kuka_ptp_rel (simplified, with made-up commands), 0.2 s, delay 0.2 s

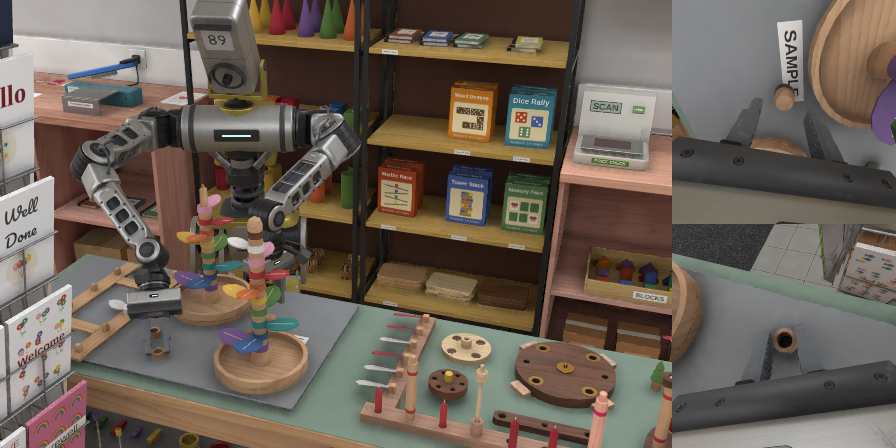R joints 94 20 -125 70 -127 30 74, 676 -113 892, 71 14 -69, 20 -98 1, 26. L joints 104 11 -126 56 -59 72 87, 577 116 942, 0 0 -100, 79 -62 0, 50. Torso joints 413. Base. Camera 2018 259 1800, -91 0 -42, 0 100 0

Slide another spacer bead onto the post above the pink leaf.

R: PTP_REL {A1 2.29, A2 2.43, A3 1.90, A4 3.45, A5 2.23, A6 1.69, A7 -3.63}
R: GRIP(0.0)
L: PTP_REL {A1 -0.09, A2 -0.05, A3 -0.04, A4 0.01, A5 -0.05, A6 -0.11, A7 0.06}
SET_torso({t1 1.2})
